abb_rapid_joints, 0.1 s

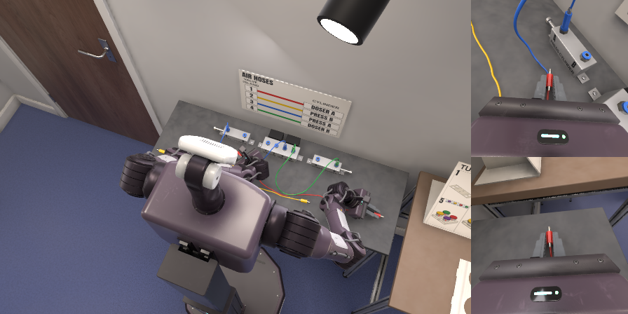R joints 14 33 -54 59 38 -77 -81, 424 -482 22, 6 -81 -58, -100 -3 -5, 13. L joints 31 8 -90 57 27 -87 -68, 476 124 22, 43 62 -66, 85 -53 5, 13. Torso joints 910. Base. Camera -203 -240 1642, 37 21 -90, 38 -92 -6
T_ROB_R: MoveAbsJ [14.0,33.3,-54.1,59.1,38.0,-76.5,-80.8], vmax, fine, tool0;
T_ROB_R: g_MoveTo 12.6;
T_ROB_L: MoveAbsJ [31.3,8.0,-90.2,56.5,26.8,-86.6,-67.7], vmax, fine, tool0;
T_ROB_L: g_MoveTo 12.6;
Set_torso [910.3];
Set_base [0.0,0.0,0.0];

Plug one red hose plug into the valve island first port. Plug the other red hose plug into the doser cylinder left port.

T_ROB_R: MoveAbsJ [9.6,37.7,-55.2,69.9,46.2,-72.3,-80.0], vmax, fine, tool0;
T_ROB_R: g_MoveTo 0.0;
T_ROB_L: MoveAbsJ [32.2,11.2,-94.1,63.4,37.1,-85.4,-67.5], vmax, fine, tool0;
T_ROB_L: g_MoveTo 0.0;
Set_torso [911.2];
Set_base [0.1,0.0,0.0];
